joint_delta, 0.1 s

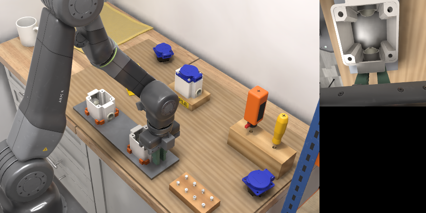R joints 4 32 111 1 37 -95, 418 -87 44, 0 1 -100, 100 1 0, 14. Torso joints 487. Base. Camera -132 -709 991, 49 56 -67, 75 -66 1

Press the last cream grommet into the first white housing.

R487497504500499512500 B500500499
